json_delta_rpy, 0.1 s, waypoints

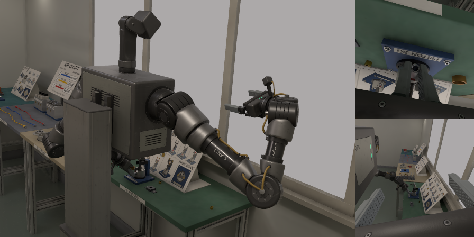R 322 -315 619, 10 99 -7, 94 -7 33, 110. L 397 441 41, 64 -1 -77, 2 100 0, 13. Base. Camera -778 -1217 920, 64 72 -26, 75 -65 6

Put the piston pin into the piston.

{"right": {"position": {"x": 0.7, "y": 0.2, "z": -0.1}}, "left": {"position": {"x": 8.9, "y": 0.1, "z": 0.7}, "grip": 0.00}, "base": {"forward": 0.0, "left": 0.0, "turn_left": 0.1}}
